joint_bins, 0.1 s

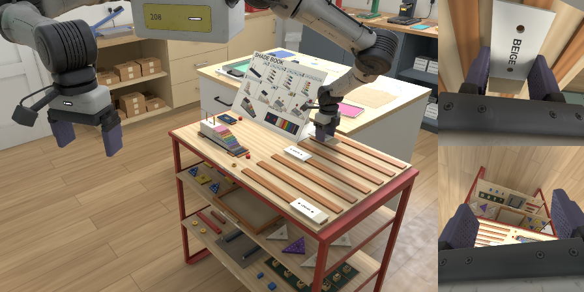R joints 86 2 -88 64 -95 89 -118, 593 57 438, 0 0 -100, 0 -100 0, 94. L joints -24 60 -108 88 -56 -50 23, -265 430 61, 0 0 -100, -85 53 0, 49. Torso joints 627. Base. Camera 1046 479 757, -81 -31 -51, -34 94 -3

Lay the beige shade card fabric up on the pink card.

128 128 128 128 128 128 128 255 138 136 124 144 137 128 117 108 129 128 128 128
